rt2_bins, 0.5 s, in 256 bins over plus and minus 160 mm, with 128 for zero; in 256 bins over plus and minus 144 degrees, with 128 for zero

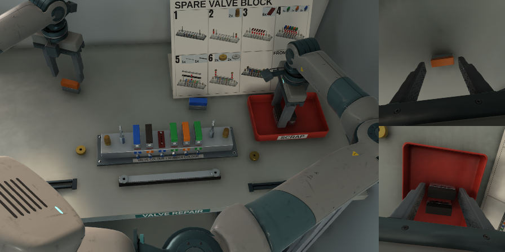R 587 -587 833, 0 0 -100, 100 -1 0, 70. L 749 36 871, 0 0 -100, -36 -93 0, 70. Base. Camera -112 -177 1854, 55 -11 -83, -11 -99 5

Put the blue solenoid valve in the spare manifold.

0 131 137 153 128 128 132 115 128 128 128 128 128 128 116 128 128 128
